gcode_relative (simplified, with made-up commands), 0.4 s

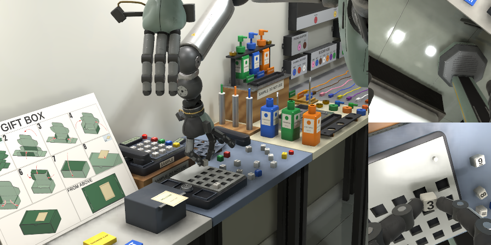R 500 -172 78, -14 -15 -98, -66 -72 21, 13, tips 0 -16 145, 23 94 136, 0 15 147, -23 94 136. L 479 412 472, 0 0 -100, 0 -100 0, 126, tips 0 76 145, 23 -74 147, 0 -74 147, -23 -74 147. Base. Camera 262 1490 743, 16 -94 -31, -99 -16 -3

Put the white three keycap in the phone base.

T1 G91 G1 X0.3 Y7.7 Z-4.7 A-0.3 B-0.3 C11.2 S0.0
T2 G91 G1 X-0.1 Y0.1 Z0.0
